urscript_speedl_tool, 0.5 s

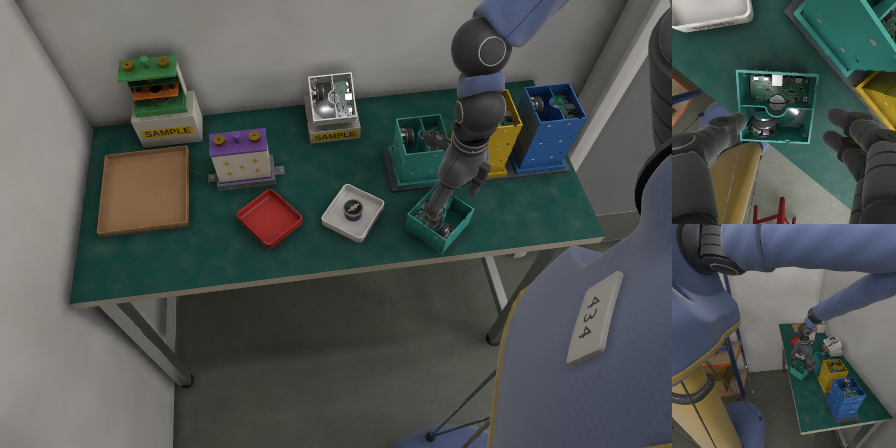R 218 893 598, -1 100 0, 67 1 75, 93, tips 0 -56 178, 15 60 178, -15 60 178. Base. Camera 980, -1 85 52, 100 1 0

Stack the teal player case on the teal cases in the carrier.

speedl(in_tool([0.015, -0.019, -0.002, 0.00, 0.00, 0.00]), a=5)
rq_move(91)
set_thumb([0.000, -0.002, -0.001])
set_index([0.000, 0.000, 0.000])
set_middle([0.000, 0.000, 0.000])
set_base([0.000, 0.000, -0.003])
